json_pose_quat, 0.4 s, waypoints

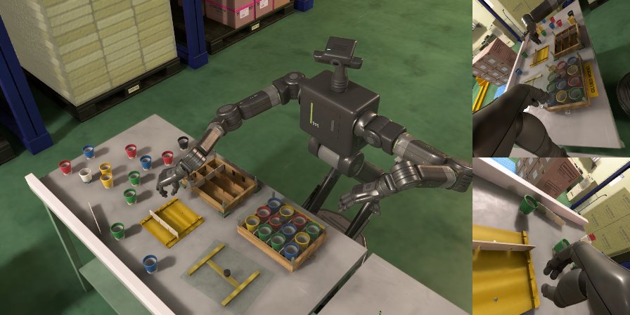R 706 -253 937, -1 -17 -98, 82 -56 9, 13, tips 15 33 124, 23 61 125, 6 61 125, -10 40 66, -21 39 60. L 353 400 1117, 0 0 -100, -50 87 0, 96, tips 15 12 123, 21 -106 124, 4 -106 125, -13 -107 122, -28 -104 102. Base. Camera 1293 935 2265, -47 -58 -66, -76 65 -4
{"right": {"position": [0.706, -0.253, 0.937], "rotation": [0.074, 0.883, 0.461, -0.046], "gripper": 0.013, "thumb": [0.015, 0.033, 0.124], "index": [0.023, 0.061, 0.125], "middle": [0.006, 0.061, 0.125], "ring": [-0.010, 0.040, 0.066], "little": [-0.021, 0.039, 0.060]}, "left": {"position": [0.353, 0.400, 1.117], "rotation": [0.001, -0.258, 0.966, 0.002], "gripper": 0.096, "thumb": [0.015, 0.012, 0.123], "index": [0.021, -0.106, 0.124], "middle": [0.004, -0.106, 0.125], "ring": [-0.013, -0.107, 0.122], "little": [-0.028, -0.104, 0.102]}, "base": [0.000, 0.000, 0.000]}

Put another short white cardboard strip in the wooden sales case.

{"left": {"position": [0.353, 0.401, 1.117]}, "base": [-0.003, -0.025, 0.038]}
